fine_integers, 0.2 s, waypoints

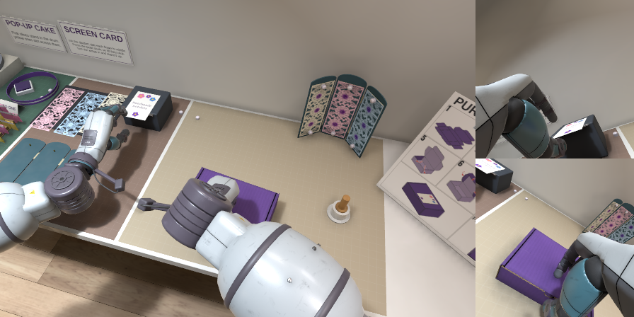R 580 -202 85, -1 0 -100, 99 -12 -1, 26, tips 21 27 153, 22 93 155, 9 55 86. L 784 133 101, 82 4 -57, -56 -20 -81, 19, tips 22 -31 153, 23 -85 154, 9 -54 93. Base. Camera 236 -320 745, 62 14 -77, 26 -97 3
58005,-20184,8502,-23424,-20818,130,2641,2128,2691,15303,2171,9272,15463,887,5472,8555,78392,13336,10143,-18317,14694,-9176,1856,2155,-3079,15323,2299,-8509,15429,873,-5440,9310,0,0,0

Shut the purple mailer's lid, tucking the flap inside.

57854,-20246,7943,-23213,-20615,495,2972,2138,2506,15294,2176,9472,15466,888,5474,8521,78383,13338,10148,-18315,14701,-9181,1852,2152,-3142,15274,2277,-8583,15453,870,-5438,9333,-3,0,1
